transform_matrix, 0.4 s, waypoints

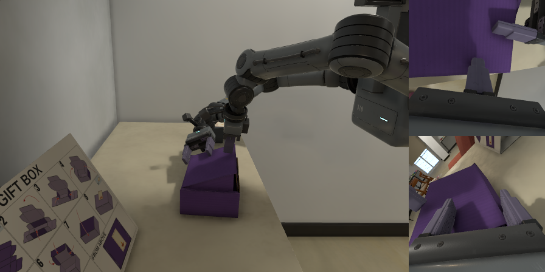R 624 -66 102, 16 95 -27, 85 -27 -45, 79. L 528 0 154, 4 -35 -94, -12 -93 34, 0. Base. Camera 655 909 510, -5 -94 -33, -100 5 3
right matrix: 0.505 0.848 0.161 0.624 0.155 -0.273 0.949 -0.066 0.849 -0.455 -0.269 0.102; gripper: 0.079
left matrix: 0.992 -0.122 0.041 0.528 -0.100 -0.931 -0.352 0.000 0.081 0.345 -0.935 0.154; gripper: 0.000
base: 0.000 0.000 0.000

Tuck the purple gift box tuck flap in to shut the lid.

right matrix: 0.503 0.849 0.159 0.622 0.163 -0.275 0.948 -0.067 0.848 -0.451 -0.277 0.098
left matrix: 0.992 -0.119 0.043 0.524 -0.096 -0.931 -0.352 0.003 0.082 0.345 -0.935 0.113
